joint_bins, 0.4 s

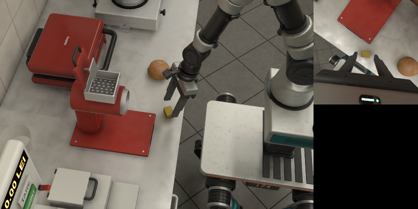R joints 3 25 6 136 30 7 -55, 415 47 54, 22 12 -97, 47 -88 0, 66. Torso joints 273. Camera 371 887 1268, 7 -57 -82, -99 -15 3

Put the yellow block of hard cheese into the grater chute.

133 141 135 124 128 118 127 131 128
